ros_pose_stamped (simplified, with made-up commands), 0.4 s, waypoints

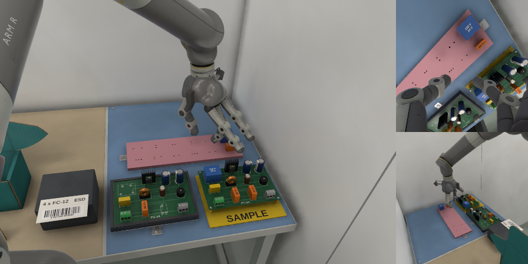R 593 -310 99, -8 -9 -99, -62 -77 12, 44, tips 0 -35 176, 30 124 157, 0 32 178, -30 125 156. Base. Camera -66 -209 633, 77 -10 -63, -8 -100 6
pose: {position: {x: 0.5927, y: -0.3099, z: 0.0991}, orientation: {x: 0.941, y: -0.332, z: -0.022, w: 0.056}}
gripper: {position: 0.0436}
thumb: {thumb_x: 0.0000, thumb_y: -0.0347, thumb_z: 0.1758}
index: {index_x: 0.0303, index_y: 0.1244, index_z: 0.1571}
middle: {middle_x: 0.0000, middle_y: 0.0321, middle_z: 0.1784}
ring: {ring_x: -0.0303, ring_y: 0.1252, ring_z: 0.1563}
base: {forward: 0.0000, left: 0.0000, turn_left: 0.000}

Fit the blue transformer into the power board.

pose: {position: {x: 0.6468, y: -0.3593, z: 0.0893}, orientation: {x: 0.808, y: -0.585, z: -0.041, w: 0.055}}
thumb: {thumb_x: 0.0000, thumb_y: -0.0346, thumb_z: 0.1758}
index: {index_x: 0.0303, index_y: 0.1245, index_z: 0.1570}
middle: {middle_x: 0.0000, middle_y: 0.0320, middle_z: 0.1784}
ring: {ring_x: -0.0303, ring_y: 0.1261, ring_z: 0.1558}
base: {forward: -0.0001, left: 0.0000, turn_left: 0.000}
